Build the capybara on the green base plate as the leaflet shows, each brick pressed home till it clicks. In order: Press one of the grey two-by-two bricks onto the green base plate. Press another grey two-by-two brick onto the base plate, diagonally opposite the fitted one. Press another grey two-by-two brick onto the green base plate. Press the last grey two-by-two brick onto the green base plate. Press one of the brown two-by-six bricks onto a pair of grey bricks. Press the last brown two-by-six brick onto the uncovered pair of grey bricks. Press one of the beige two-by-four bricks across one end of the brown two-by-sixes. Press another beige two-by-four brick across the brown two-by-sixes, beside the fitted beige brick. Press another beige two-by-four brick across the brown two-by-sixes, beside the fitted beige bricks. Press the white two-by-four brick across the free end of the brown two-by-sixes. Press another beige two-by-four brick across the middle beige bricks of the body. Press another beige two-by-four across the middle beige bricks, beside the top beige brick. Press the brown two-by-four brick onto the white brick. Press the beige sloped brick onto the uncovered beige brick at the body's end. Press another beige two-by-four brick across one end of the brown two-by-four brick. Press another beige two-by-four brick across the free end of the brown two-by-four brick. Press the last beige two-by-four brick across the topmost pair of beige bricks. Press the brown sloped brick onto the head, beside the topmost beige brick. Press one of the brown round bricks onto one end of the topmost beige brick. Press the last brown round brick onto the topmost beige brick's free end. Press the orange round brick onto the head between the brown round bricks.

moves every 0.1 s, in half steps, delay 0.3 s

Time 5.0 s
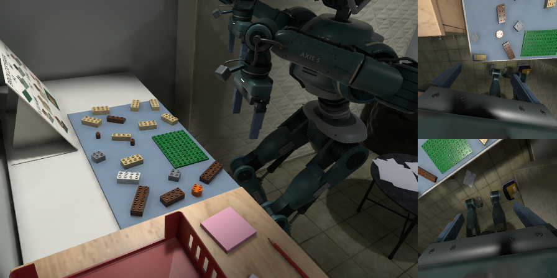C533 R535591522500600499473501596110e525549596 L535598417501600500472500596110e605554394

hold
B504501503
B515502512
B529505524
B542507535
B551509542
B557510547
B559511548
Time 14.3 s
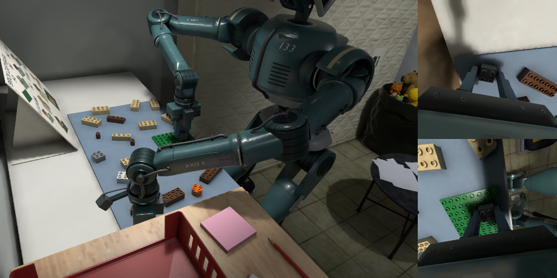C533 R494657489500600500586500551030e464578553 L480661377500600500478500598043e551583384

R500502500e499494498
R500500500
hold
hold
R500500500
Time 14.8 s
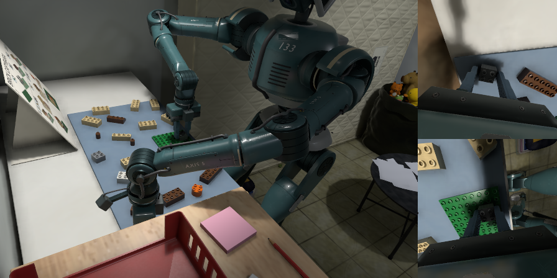C533 R494658489500600500586500551030e464577553 L480661377500600500478500598043e551583384

R500500500500500500519 L500502500500500500460
L500502500500500500460
L500500500500500500460
L500500500500500500465
hold
L500500500
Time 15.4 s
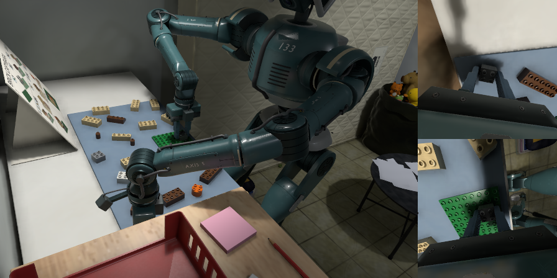C533 R494658489500600500586500551030e464577553 L480661377500600500478500598035e551583384

hold
hold
R500498500 L500498500
R500486500 L500486500
R496472498 L501474507500498500500e503478495
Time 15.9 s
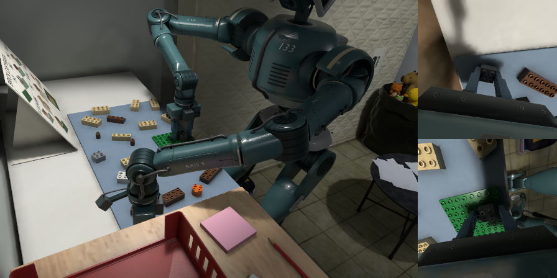C533 R494658489500600500586500551049e464577553 L480661377500600500478500598030e551583384

R484454490500498500500 L503464533500494500500
R466444479500494500500 L507460561500490500500
R436454461500490500500 L510466584500490500500
R414474448500488500500 L511476595502490499500
R405492440500486500500 L509484602502490499500
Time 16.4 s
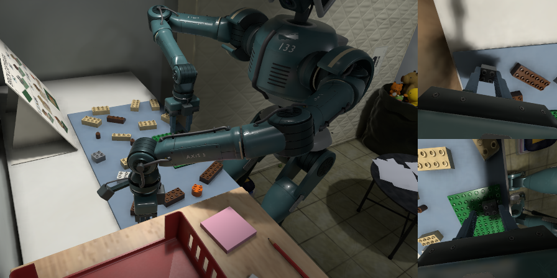C533 R491650487500600500585500552049e464574554 L480655382500600499475500597030e552579383

R402500440500486500500e496498452 L509486605500492500500e483478514
R402506440500488500500e495502445 L512488605500492500500e479478519
R402508440500488500500e497508438 L512492603502490499500e474488523
R402512437500486500500 L510494604502490499500e473488527
R402514437500486500500 L512494605502490499500
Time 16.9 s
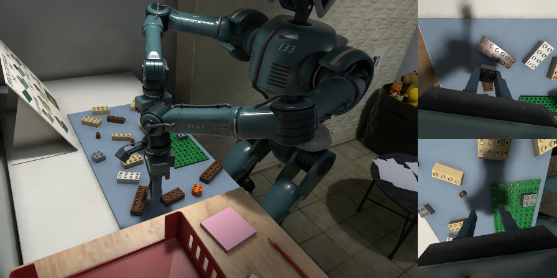C533 R468645473500600500579500562049e463571547 L483649408500600499467501594030e551573383

R403516441498488501500 L512494605500490500500
R407518443500488503500 L510496604500490500500
R425520452500488503500 L510498604500490500500
R447522465500490503500 L510502604502490499500
R472520484 L511506601503490500500e462500555
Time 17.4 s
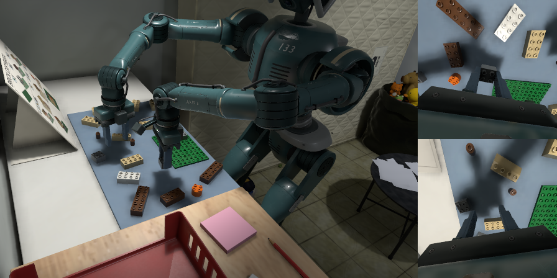C533 R444648458501600500572499570049e464575528 L486647433500600499459501591030e543570391

R491514495 L509510592501490502500
R499508498500500500500 L506518569500492500500
R500504500 L503524543500494500500
L502522519
L502516506
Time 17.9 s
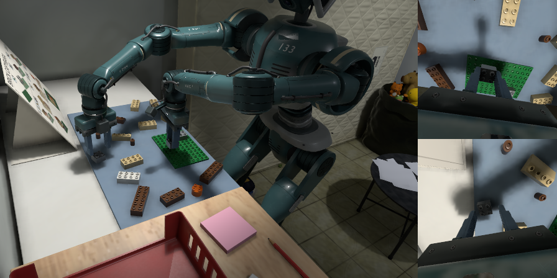C533 R432653450500600500567500574049e467581515 L488648462500600499450501586030e533570405

L500508500
hold
hold
L500500500
hold
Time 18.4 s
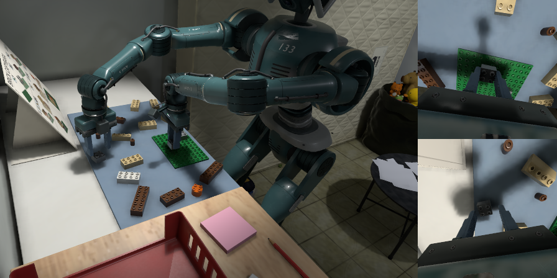C533 R432653450500600500567500574049e468581515 L489653466500600499448501585030e531573409

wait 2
R499514498 L500512503
R499528498500502500500 L498522504
R500532500 L500524503
R500524500 L500518503
R500514500 L501516502500500503500
R500504500 L500514500
L500514500500500500500
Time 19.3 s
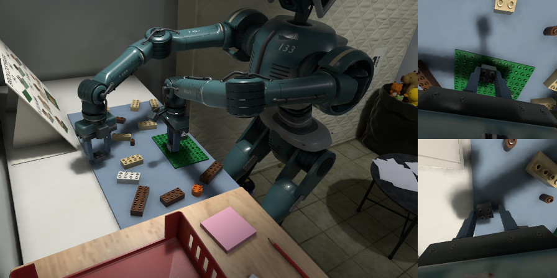C533 R431657450500600500568500574049e468584513 L489656467500600499448501585030e530575410

L500520500
L500522500
L500520500
L500512500
L500504500
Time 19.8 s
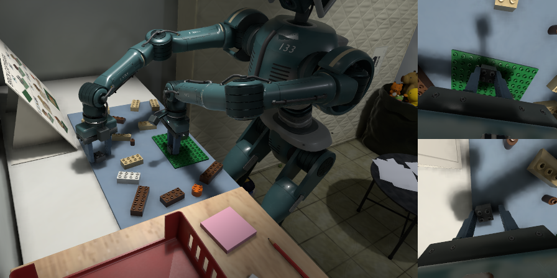C533 R432659450500600500568500574049e469585513 L489659467499600499448500585031e530577411

L500502500
hold
hold
hold
R500500500500500500460 L500500500500500500510
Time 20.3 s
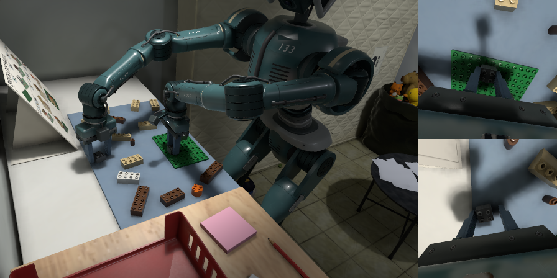C533 R432659450500600500568500574049e468585513 L489659467499600499448500585030e530577411

R500500500500500500460
R500500500500500500460
R500500500500500500460
hold
hold
R500498500 L500498500
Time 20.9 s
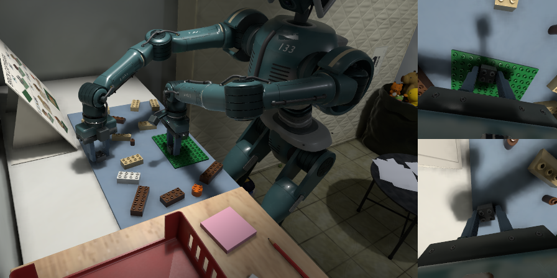C533 R432659450500600500568500574036e468585513 L489659467499600499448500585040e530577411

R501488502500502500500 L500488500
R507474505500504500500 L500470497
R529468518500508500500 L504446492500496500500
R554468534500512500500 L511430481500494500500e513450477
R573474547500512500500 L525432455500490500500e528444455
R583480554500512500500 L538444429500488500500
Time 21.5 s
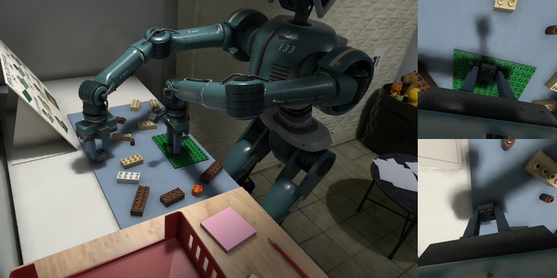C533 R432656451500600500569500573030e468583515 L489656467499600499448500585040e531576410

R588486553502514499500 L549470410502486499500
R586488552502514499500 L551490404500486497500
R586490555502514499500 L555506401499486498500
R585492553499512498500e502480552 L553514402500488500500e577498429
R585496553500512497500 L553520402500488500500e580498437
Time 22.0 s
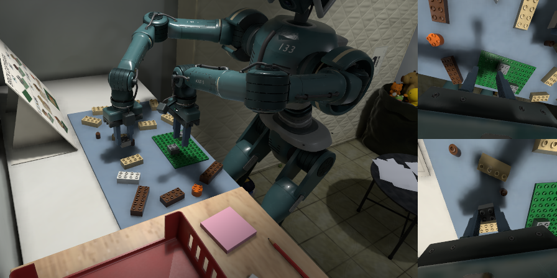C533 R451650462499600499576501565030e463575534 L496641453499600500440500580040e540564395

R580498549502514499500 L551522404499486498500e581504444
R564506539502512499500 L551524404499486498500e584512449
R543512525500508500500 L551524404500486500500e589510455
R523516513 L551526404500486500500e588510464
R508514507 L550526408499488498500e586512471
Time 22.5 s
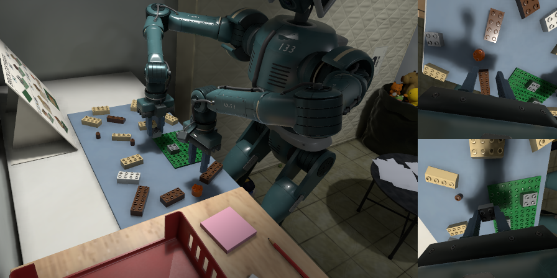C533 R474648477500600500584500555030e463571548 L511644426500600500430500572040e562564377

R501508502 L542524424499490498500e571512480
R500504500 L530524444500492500500e545512490
L515518470500494500500
L505514491
hold
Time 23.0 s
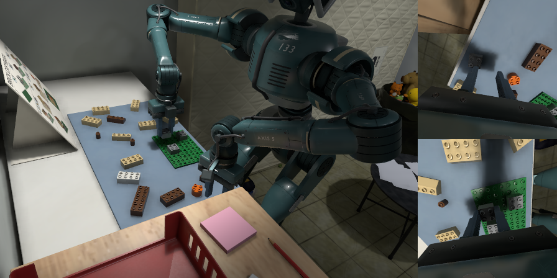C533 R480651480500600500586500552030e463573550 L524651402500600500423500563040e584568367

hold
hold
hold
hold
hold
hold
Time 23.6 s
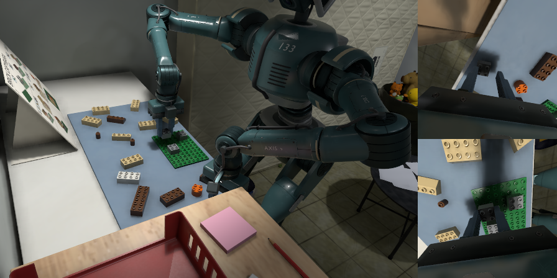C533 R480651480500600500586500552030e463572550 L526654398500600500421500561040e587569367

R501512502 L500500500500500500519
R501522502502502499500
R503524500
R503518500
R501516502
R500514500
R500514500
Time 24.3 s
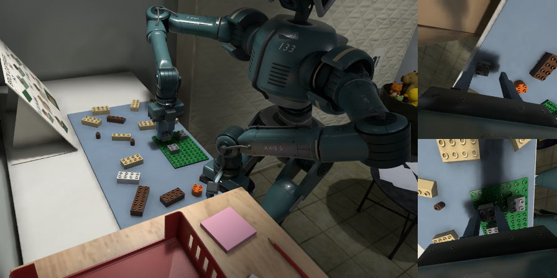C533 R480655480501600501586499551030e463574549 L526654398500600500421500561059e587569367

R500518500 L500504500
R500522500 L500516500
R500520500 L500528500500502500500
R500512500 L500530500
R500502500 L498526501
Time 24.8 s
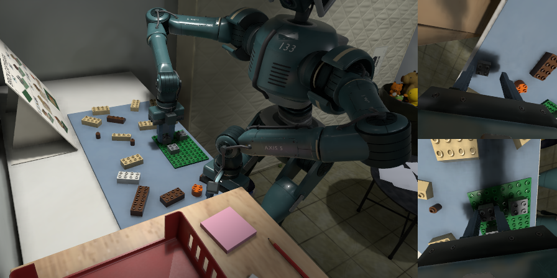C533 R480658480500600500586500551030e463576548 L526654398500600500421500561059e587569367

R500500500 L498514501
hold
hold
R500500500500500500510 L500500500500500500460
L500500500500500500460
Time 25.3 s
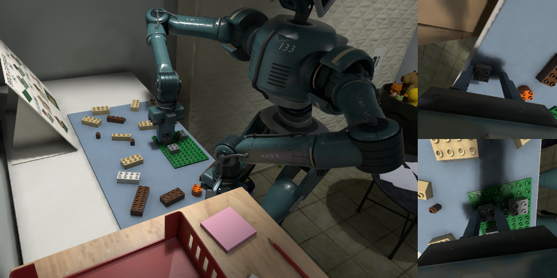C533 R480658480500600500586500551030e463576549 L526661398500600500421500562059e586572367

L500500500500500500460
L500500500500500500460
L500500500500500500464
hold
R500498500 L500498500
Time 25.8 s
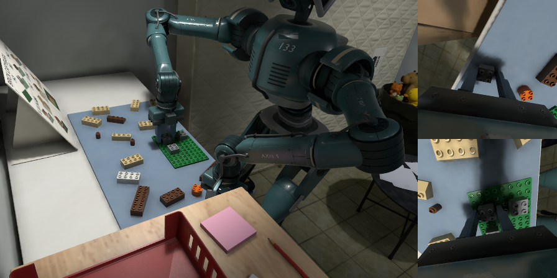C533 R480658480500600500586500551040e463576549 L526661398500600500421500562041e586572367

R500486500 L500486500
R498472501500498500500 L497474505500502500500
R489454506500492500500 L491464530500508500500
R480444513500484500500 L483460559500512500500
R464454528500476500500 L475466581499512498500e441480516
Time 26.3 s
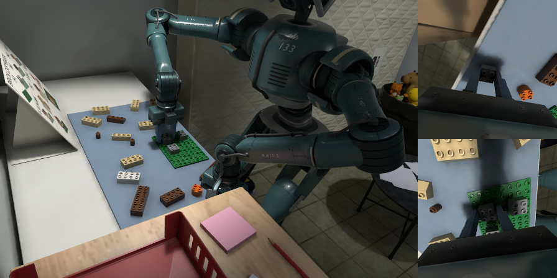C533 R480657481500600500586499551040e463575549 L526660398500600500421500562030e586572367

R450472540500470500500 L472478593499512498500e423484525
R441488544500468500500 L469488600500512500500e415490534
R441496544502468499500e512494544 L468490602501512502500
R442504546502466499500e512496539 L469494600503512500500
R445510543500468500500 L469496600502512499500
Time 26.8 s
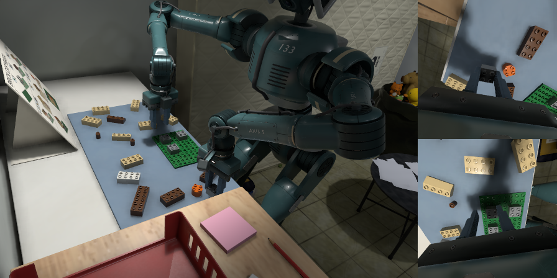C533 R473645486500600500576500565040e465570558 L521651415500600499428501569030e574567370

R458514531500472500500 L469498600500512500500
R475514517500478500500 L469496600500512500500
R491510507500488500500 L469500600501512502500
L469500600501512502500
L470502597500512500500e438506579
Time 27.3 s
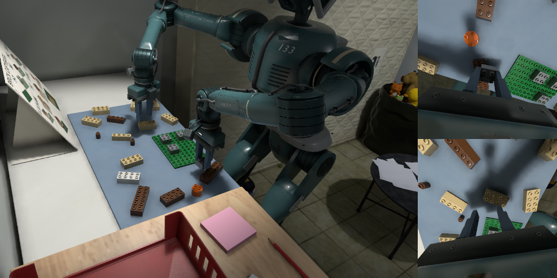C533 R459646497500600500556500583040e468570569 L514649439501600499435501576030e551567384

L472504591500512500500
L477510569501510502500
L486514547501508502500
L491514525
L496512508
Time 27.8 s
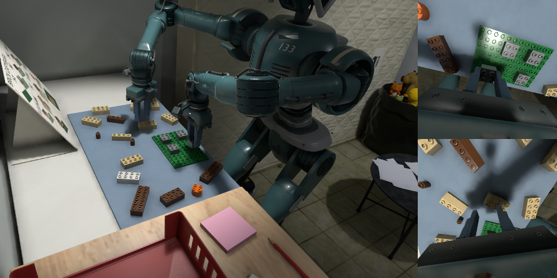C533 R457647498500600500549500587040e468571569 L505649466500600499444501583030e534570404

L499508498
hold
hold
hold
hold
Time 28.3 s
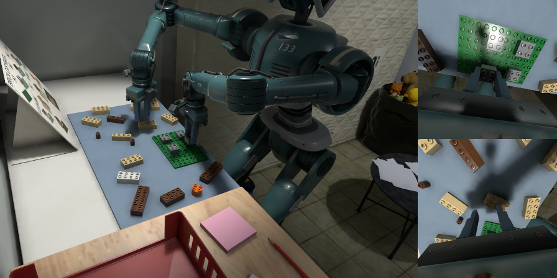C533 R457648498500600500550500587040e468571569 L502652475500600499448500585030e531573410

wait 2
L500512503
L500524503
L500526503
L498518501
L498514501
L498514501
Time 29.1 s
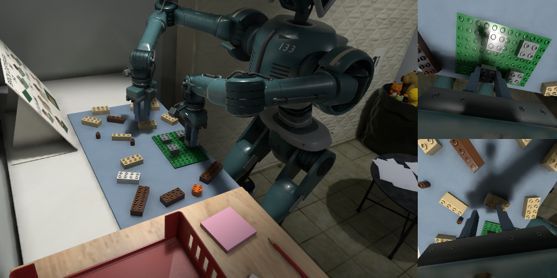C533 R457648498500600500550500587040e468571569 L503656475500600499448500585030e530575410

L500516500
L500520500
L500522500
L500520500
L500512500
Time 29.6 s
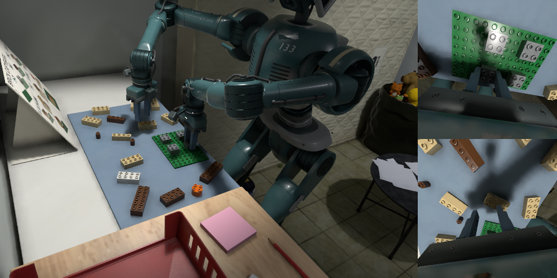C533 R457647498500600500550500587040e468571569 L502659475500600499448500585031e530577411

L500504500
L500502500
hold
hold
hold
R500500500500500500540 L500502500500500500510
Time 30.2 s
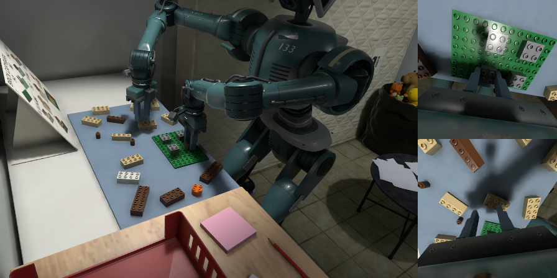C533 R457648498500600500550500587040e468571569 L502659475500600499448500585030e530577411

R500500500500500500540
R500500500500500500540
R500500500500500500540
R500500500500500500540
R500500500500500500540
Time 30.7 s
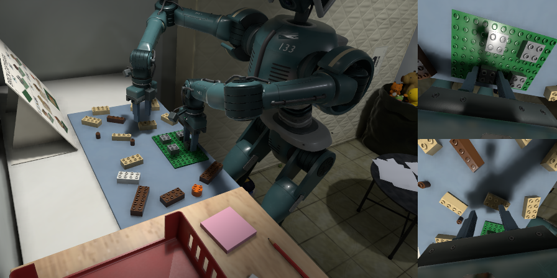C533 R457648498500600500550500587054e468571569 L502659475500600499448500585040e530578411

hold
hold
hold
hold
hold
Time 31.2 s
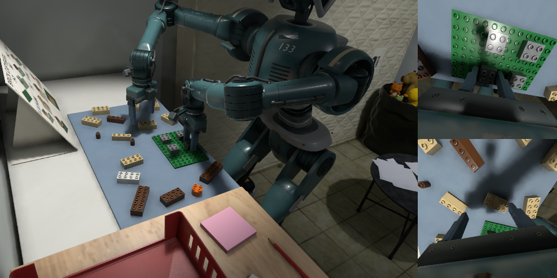C533 R457647498500600500550500587094e468571569 L502659475500600499448500585040e530578411

hold
L500498500
L500486500e500484497
L499470498500502500500
R500500500 L495448487500506500500
L488434469500512500500
L475444436500518500500
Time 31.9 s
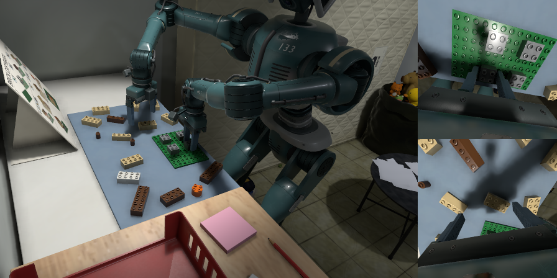C533 R457648498500600500550500587107e468571569 L502658475500600499448500585040e530576411

R502500499 L460464407499522498500
R508496491 L454484389499524498500e538490442
R519490482 L451498386502526499500e536500449
R540490466 L451510383500526500500e532508457
R559494449 L451516383500526500500e525514467
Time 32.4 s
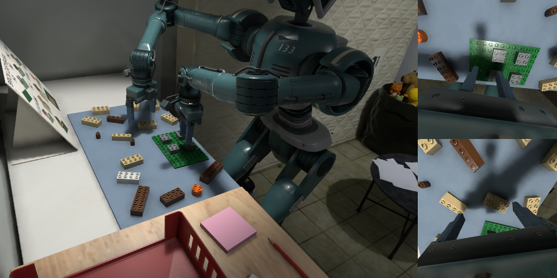C533 R457648498500600500550500587107e468571569 L497645462500600499459500591040e535569402

R577496432 L451518386500526500500
R588498424 L452520387498526501500
R592500420498500501500 L455520391498526501500
R594502419e492500392 L458520398497524500500
R592504420e499500386 L466520418497520500500
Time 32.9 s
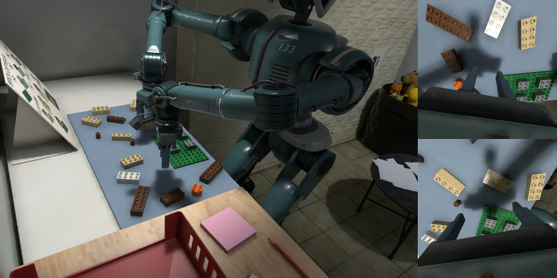C533 R467646489500600500550500587107e465570559 L485646434500600500479500598040e543571391

R592504420 L476520443500518500500
R594506419 L485516471
R592508420 L494514492
R589510422
R583514427 L501502502498500501500
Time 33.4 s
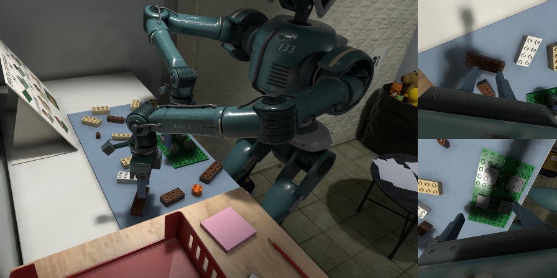C533 R495646465500600500550500587107e464570530 L474652407501600500502500600040e544578390

R567520443
R546522461
R522520480
R505514493
hold
